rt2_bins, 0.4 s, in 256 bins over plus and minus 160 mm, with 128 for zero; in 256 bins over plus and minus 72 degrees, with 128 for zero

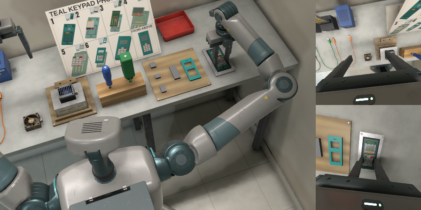R 484 -582 33, 0 0 -100, 0 -100 0, 42. L 581 212 264, 0 0 -100, 0 -100 0, 128. Base. Camera -477 -65 1286, 55 -13 -83, -31 -95 -6

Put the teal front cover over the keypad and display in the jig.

0 131 156 146 128 128 128 121 128 128 128 128 128 128 0 128 128 128
